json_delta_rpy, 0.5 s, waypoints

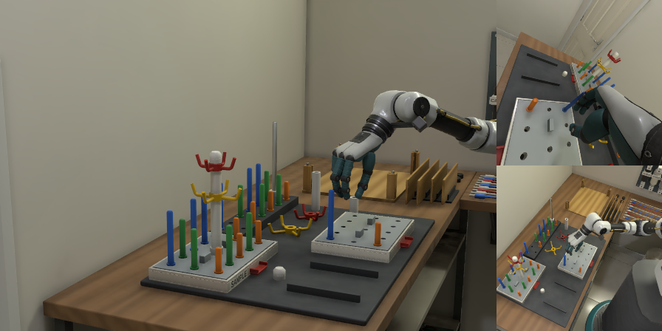R 433 -276 131, 14 9 -99, 82 55 16, 26, tips 16 26 124, 24 67 126, 6 67 125, -10 40 66, -21 39 59. Base. Camera 678 1271 541, -1 -98 -22, -100 1 0

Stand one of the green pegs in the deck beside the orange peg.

{"arm": {"position": {"x": 163.5, "y": -93.1, "z": 16.9}, "rotation": {"roll": -6.7, "pitch": 1.2, "yaw": -27.2}, "thumb": {"thumb_x": 0.0, "thumb_y": 0.2, "thumb_z": 0.0}, "index": {"index_x": 0.0, "index_y": 0.1, "index_z": 0.0}, "middle": {"middle_x": 0.2, "middle_y": 0.8, "middle_z": 0.1}, "ring": {"ring_x": -0.1, "ring_y": -0.2, "ring_z": -0.2}, "little": {"little_x": 0.2, "little_y": 0.6, "little_z": -0.7}}, "base": {"forward": -0.1, "left": 0.2, "turn_left": 0.0}}
